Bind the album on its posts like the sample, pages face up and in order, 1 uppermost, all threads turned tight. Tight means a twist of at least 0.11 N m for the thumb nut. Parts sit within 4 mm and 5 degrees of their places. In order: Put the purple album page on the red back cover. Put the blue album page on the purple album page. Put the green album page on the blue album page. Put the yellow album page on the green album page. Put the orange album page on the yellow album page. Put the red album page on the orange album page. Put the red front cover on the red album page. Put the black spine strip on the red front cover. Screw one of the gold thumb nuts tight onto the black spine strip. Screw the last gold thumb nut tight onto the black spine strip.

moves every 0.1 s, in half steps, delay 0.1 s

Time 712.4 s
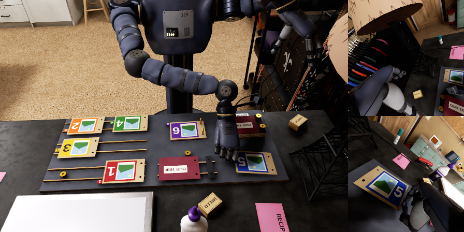C542 R540674392500600500498500400002t518533607i519558608m506543569r490541561l479540556e466618450 L585604428500600500425500566096t515512623i521394624m504394625r487393622l472396602e627575494

R498468501
R497468500t500511494i501489494m500501499r500501499l500501499
R500468500e497478497
R500468500t502512493i503488493m500500499r500501498
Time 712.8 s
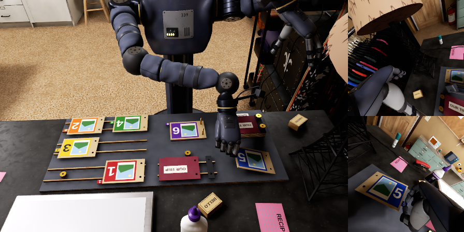C542 R540667392500600500498500400003t517533607i518558608m506544568r490542560l478541555e465614449 L585604428500600500425500566096t515512623i521394624m504394625r487393622l472396602e627574494

R498468501
R487466509t502514492i502487492m500500499l501500499
R473464518t502515492m500500499
R448474534500498500500t501509496i498494497m500500498l500500499
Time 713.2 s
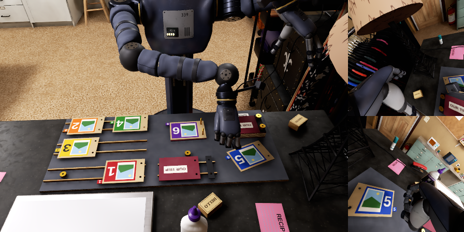C542 R538661394500600499498499400000t517540603i521551604m506544567r490542559l479541554e463611448 L585604428500600500425500566096t515512623i521394624m504394625r487393622l472396602e627574494

R424488549t500498503i499501503m500499508r500498507l500498506e404492489
R412496557500498500500t500500503i499500503e394496496
R409500559t500502502m500500507e395498503
R416502556503496500500t500504501
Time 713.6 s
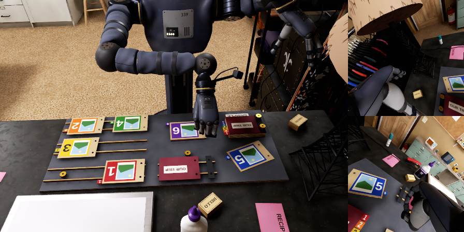C542 R519658406500600498500498400000t517539606i519552608m506543574r490540565l479539559e439609446 L585604428500600500425500566096t515512623i521394624m504394625r487393622l472396602e627574494

R452500533t501506496i501494496m500501499r500500499l500500499
Rt501504497i501495497m500500497r500500497l501500497
Rt501501498i501496498m500500497
R503500500500500500500
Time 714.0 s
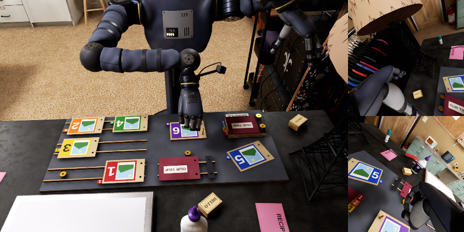C542 R513658410500600500501500400000t517540606i519551607m506543572r490540563l479539557e432609447 L585604428500600500425500566096t515512623i521394624m504394625r487393622l472396602e627575494

R510500494500496500500t501498500i500502500
R523502483500490500500t500492501i498510501m500500502r500500502l500500501
R539506472500482500500t500488501i498516501l500500502
R555508463500478500500t500488501i498514500m500500502
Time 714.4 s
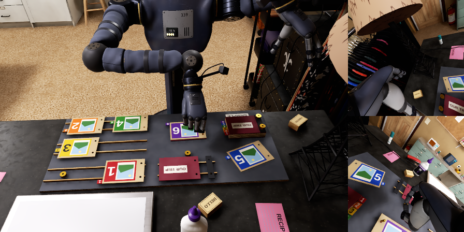C542 R518658407500600500509500400003t517533607i518560608m507543572r490540564l479539558e436610447 L585604428500600500425500566096t515512623i521394624m504394625r487393622l472396602e627575494

R567510456500474500500m500500502r500500502
R572512452500470500500t500497500l500500501
R568522453500470500500t500500499i499500500e561510501
R559534461499474498500i500499500e557510502
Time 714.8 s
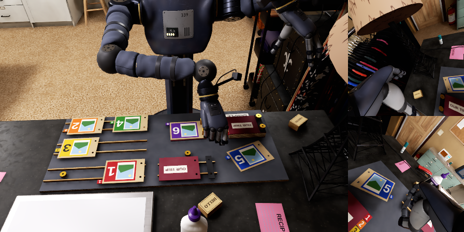C542 R533662397499600501529501404014t517526607i517568608m507543574r490540566l479539559e449612446 L585604428500600500425500566096t515512623i521394624m504394625r487393622l472396602e627574494

R539546475499484498500e536522506
R518554487e521530506
R505548496499498498500
R500534500
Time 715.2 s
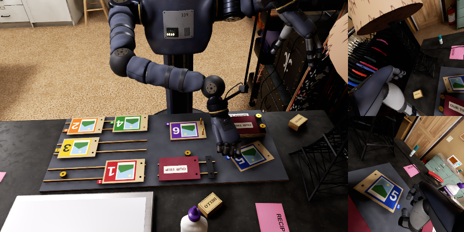C542 R539672393500600500537500407013t517527606i517567608m507543574r490540566l479539559e455617447 L585604428500600500425500566096t515512623i521394624m504394625r487393622l472396602e627575494

R498520501
R500508500
hold
R500500500
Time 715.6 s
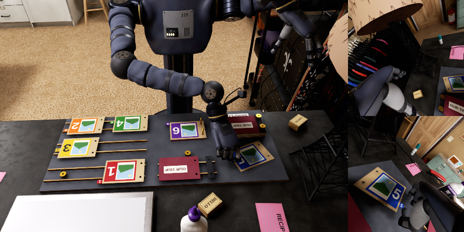C542 R539675393500600500537500407013t517527606i517567608m507543574r490540566l479539559e455618448 L585604428500600500425500566096t515512623i521394624m504394625r487393622l472396602e627575494

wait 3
R497510500
R496522501
R497526500
R500522500
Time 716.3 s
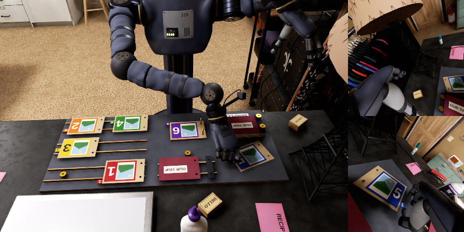C542 R538678393500600500537500407013t517527606i517567608m507543574r490540566l479539559e455620448 L585604428500600500425500566096t515512623i521394624m504394625r487393622l472396602e627575494

R500512500
hold
R498502501
hold
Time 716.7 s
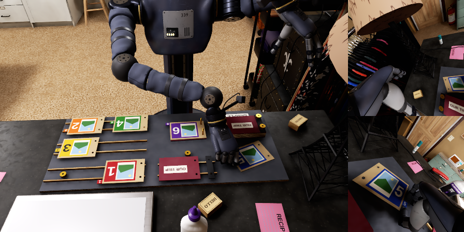C542 R538680393500600500537500407013t517527606i517567607m507543574r490540566l479539559e455621448 L585604428500600500425500566096t515512623i521394624m504394625r487393622l472396602e627575494

hold
R501502502497500500500t500505500i500496500
hold
R501502502497498500500i500496500
Ri500496500
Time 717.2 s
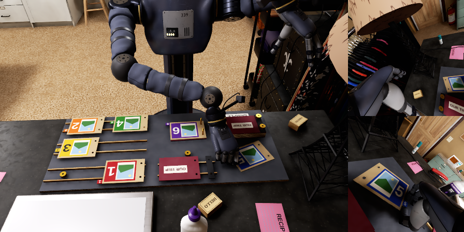C542 R538680393500600498537498407008t517530606i518564607m507543574r490540566l479539559e455621448 L585604428500600500425500566096t515512623i521394624m504394625r487393622l472396602e627575494

Ri500496500
Rt500502500i500496500
Rt500503500i500496500
Rt500504500i500496500
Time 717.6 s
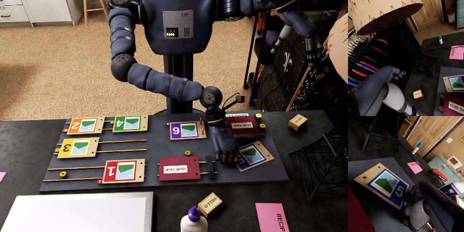C542 R538680393500600498537498407005t517532606i518560607m507543574r490540566l479539559e454621448 L585604428500600500425500566096t515512623i521394624m504394625r487393622l472396602e627575494

Ri500496500
Rt500499500i500499500
R500502500t501506496i501493496m500500498r500501498l500501499
R500494500t502513493i503487492m500500497r500500497l501500497
R501482502t503519489i504483489m500500497
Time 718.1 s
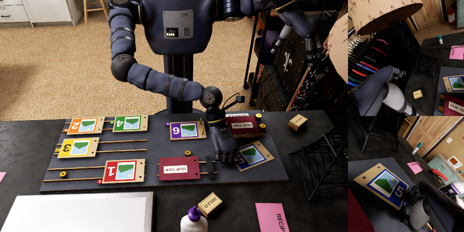C542 R538680393500600498537498407003t517533606i518558607m507543573r490540565l479539558e454621448 L585604428500600500425500566096t515512623i521394624m504394625r487393622l472396602e627575494

R500472500m500500497r500500497l501500497
R500470500t502520488i504482489m500500497r500500497l501500497
R500472500m500500497
R500478500m500500497r499500497l500500498
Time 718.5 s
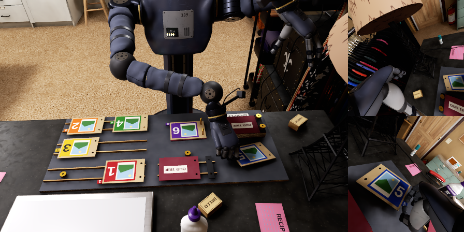C542 R538674393500600498537498407003t518533608i519557607m507543569r491540561l480539555e454619448 L585604428500600500425500566096t515512623i521394624m504394625r487393622l472396602e627575494

R500486500t502521486i504484490m500500497l500500498
Rm500500497r500501497
Rt502522485i503485491m500500497l500501498
R500498500
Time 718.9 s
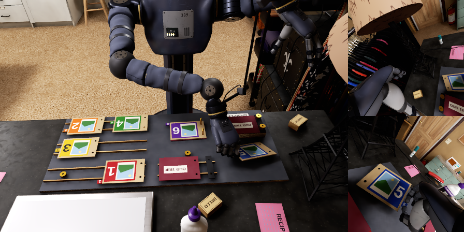C542 R538672393500600498537498407002t518532609i519556606m507543566r490540558l479539553e454618447 L585604428500600500425500566096t515512623i521394624m504394625r487393622l472396602e627575494

Rt502522484i503486493m500501498r499501498
Rt502522483i501492500l500501499
Rt502517488i500495503r499501499
Rt502518488i500494503m500501499r500502499l500501500
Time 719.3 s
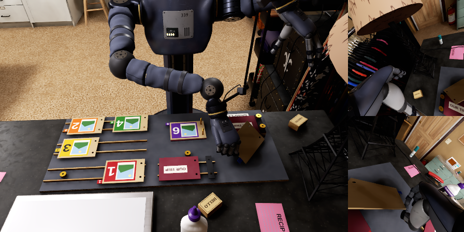C542 R538672393500600498537498407000t518538607i521546598m507544563r490541556l478541551e454618447 L585604428500600500425500566096t515512623i521394624m504394625r487393622l472396602e627575494

Rt502519487i500493502l500501500
Rt503520485i501493500
Rt502515491i500498504m500500501r500500501
Rt501513493i499500506m500499503r500499502l501499502
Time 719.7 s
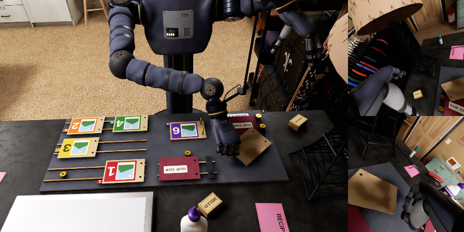C542 R538672393500600498537498407000t517538608i521544599m507545563r490543556l478542551e454618447 L585604428500600500425500566096t515512623i521394624m504394625r487393622l472396602e627575494

Ri499500505r500499503
Rt500508496i498505507m500499503l501499502
Rt500506496i498506507m500500505r500499504l500499503
Rt501506496m499500506r500499505l500499504
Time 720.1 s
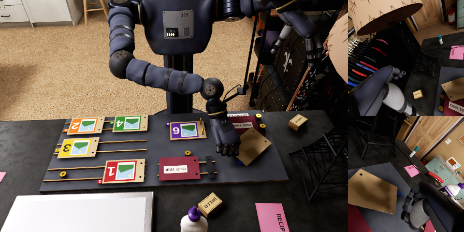C542 R538672393500600498537498407000t517537610i521545601m507544566r490542559l479540553e454618447 L585604428500600500425500566096t515512623i521394624m504394625r487393622l472396602e627575494

Rm499500506r500499505l500499505
Rt501508495i499503505
Rt501509494m500500501r500500501l501500501
Rm500500499r500500499l501500499
Rr500500498
Rm500500499l500500498
Rm500500499
hold
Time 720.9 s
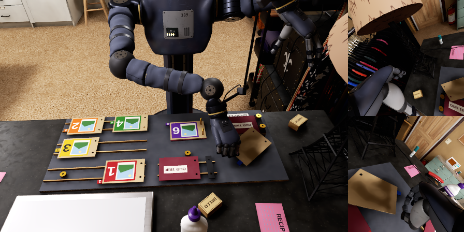C542 R538672393500600498537498407000t517537611i520548603m506543570r490540562l479539556e454618447 L585604428500600500425500566096t515512623i521394624m504394625r487393622l472396602e627575494

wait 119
R508498504503496500500t501507496i499503505
R519496507507492499500t501497504i497512513m500500501r500500501l500500501e516490500
R532492513510488499500t498480512i495531521m500500502r500500502l500500502
R541488515512482498500t498468513i496535516l500499502
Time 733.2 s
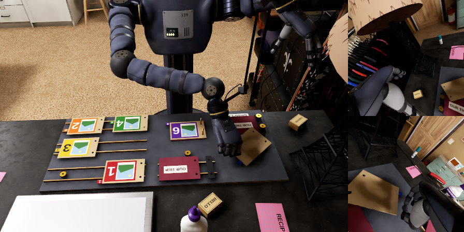C542 R541671394501600501541501409000t517536612i518555613m506543571r490540563l479539557e457616447 L585604428500600500425500566096t515512623i521394624m504394625r487393622l472396602e627575494

R547488518513480497500t500472509i498530508m500500502r500500502l500500502
R547490518514480498500t499483503m500500502r500500502
R545490516513480497500m500500502
R541490515510482497500t499497500
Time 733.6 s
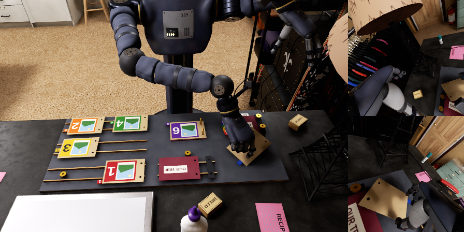C542 R551669398501599512555509417047t516505624i515590625m506543573r490540565l478539559e466616449 L585604428500600500425500566096t515512623i521394624m504394625r487393622l472396602e627575494

R532492513509486498500
R521494509507490499500
R511496504504494499500
hold
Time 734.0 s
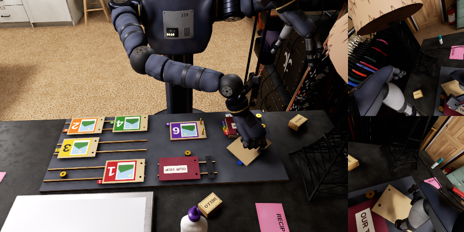C542 R557667401501598518562513423049t515503624i515590625m506543574r490540566l478539559e472616451 L585604428500600500425500566096t515512623i521394624m504394625r487393622l472396602e627575494

hold
hold
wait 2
Rt500498500i501503500m500500504
Rt500493501i503508501m499505523
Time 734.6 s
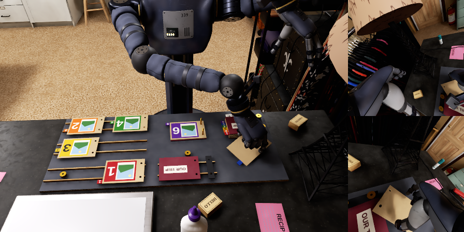C542 R558667401501598518563514423049t515503624i515591625m506543575r490540566l478539559e472616451 L585604428500600500425500566096t515512623i521394624m504394625r487393622l472396602e627575494

Rt500488500i506509501m499528544
Rt500488499i506509500m500552544
Rt500492498i505507498m501555527
Rm502538508
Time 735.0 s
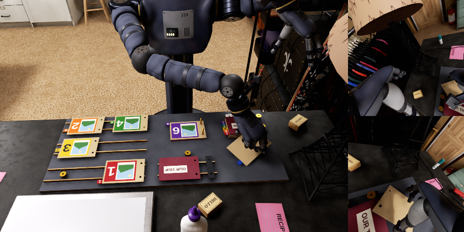C542 R558667401501598518563514423091t515490624i522602625m506589625r490540566l478539559e472616451 L585604428500600500425500566096t515512623i521394624m504394625r487393622l472396602e627575494

Rm501517500
Ri501504499m500506499
hold
Rt500504501i501500500m500496500
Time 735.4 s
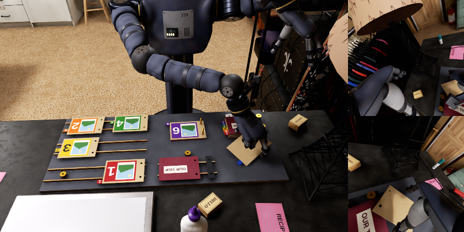C542 R558667401501598518563514423096t515488623i523604625m506606625r490540566l478539559e472616451 L585604428500600500425500566096t515512623i521394624m504394625r487393622l472396602e627575494

R500506503497500503500t500509503m500497501
R500514503495500504500t500503501m500497500
R500520503495500504500
R500522503495500504500
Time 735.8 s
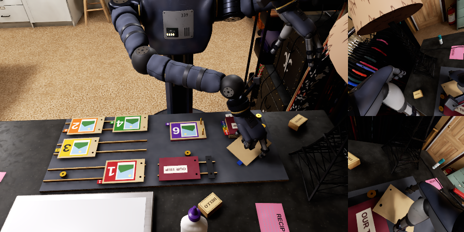C542 R558670401499599516563513423093t515493625i524600626m506602625r490540566l478539559e472617451 L585604428500600500425500566096t515512623i521394624m504394625r487393622l472396602e627575494

R501520504
R500516503
R498510501
hold
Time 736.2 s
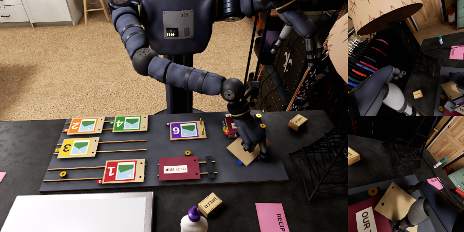C542 R558673402498599514563513423094t515492624i524600626m506602625r490540566l478539559e473619452 L585604428500600500425500566096t515512623i521394624m504394625r487393622l472396602e627575494

R498502501
Rm500499500
hold
R500502500
hold
Rm500499501
Rt500504500i500500499m500494501
Ri500499499
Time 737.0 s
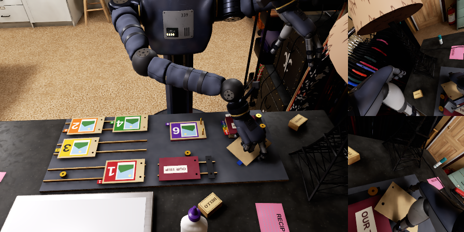C542 R558673402498599514562512423094t515492624i524600626m506602625r490540566l478539559e472619452 L585604428500600500425500566096t515512623i521394624m504394625r487393622l472396602e627575494

Rt500504500i500500499m500495500
Rt500499500i500506498m500495500
Rm500495500
Rm500495500
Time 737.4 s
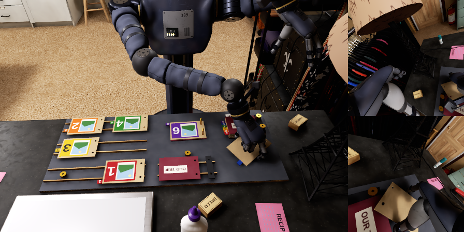C542 R558673402498599514562512423090t515494624i524598627m507599625r490540566l478539559e472619452 L585604428500600500425500566096t515512623i521394624m504394625r487393622l472396602e627575494

Rm500494500
Rt500502500m500499500
Rt500508502i500501500m500498501r500500499
Rt500512502i500499500m500496500r500500497l501500497
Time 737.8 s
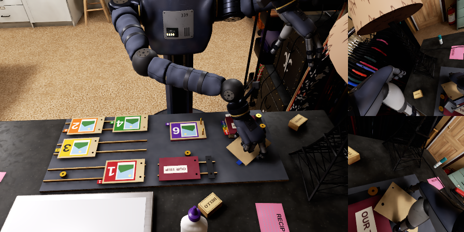C542 R558674402498599514562512423091t515493624i523600626m507596625r490540566l478539559e472619452 L585604428500600500425500566096t515512623i521394624m504394625r487393622l472396602e627575494

Rt500513502i500498500m500494500
R499492498m500493500r500500497
R500480500i500497501m500491500r500500497l501501498
R500472500l501501498
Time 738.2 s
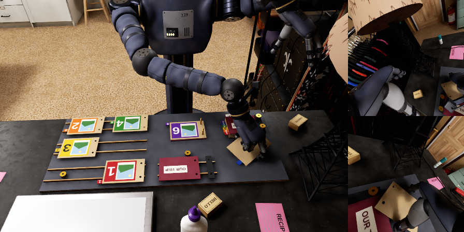C542 R558672402498599514562513423087t516497625i523599626m506597625r490540562l479539556e472618451 L585604428500600500425500566096t515512623i521394624m504394625r487393622l472396602e627575494

R500474500t499509501r500500497l500500498e500482497
R500476500r500500497l500500498e502480496
R500478500
R498488501t499510501i500498500r499501497l500501498
